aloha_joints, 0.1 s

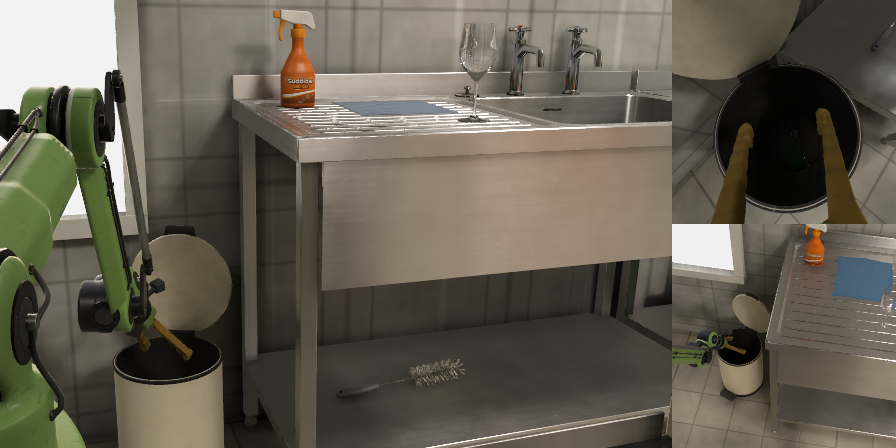R joints -77 78 146 -21 57 33, 330 948 370, 40 47 -79, 76 -64 0, 96. Torso joints 24. Camera 167 -728 1132, 31 91 -27, 95 -32 2
[-1.345, 1.363, 2.540, -0.358, 0.988, 0.579, 1.00, 0.024]

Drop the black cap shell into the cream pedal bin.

[-1.348, 1.330, 2.544, -0.360, 0.990, 0.583, 1.00, 0.024]
